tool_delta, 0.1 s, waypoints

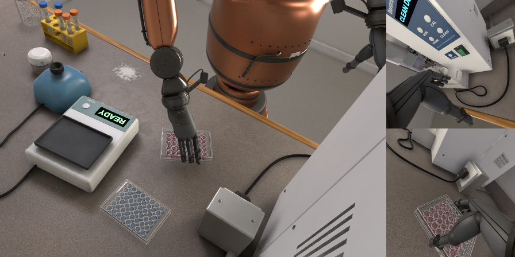R 71 596 437, 16 98 8, 30 3 -95, 81, tips 18 -4 104, 19 97 101, 2 85 105, -14 80 102. L 399 363 452, 0 100 0, -24 0 97, 81, tips 13 10 103, 18 -89 104, 3 -89 105, -11 -90 102. Camera 630, 10 77 63, 99 -13 0

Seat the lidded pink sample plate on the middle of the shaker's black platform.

R495496443500500500487t494531499i500499500m501489500r503477499 L500500500
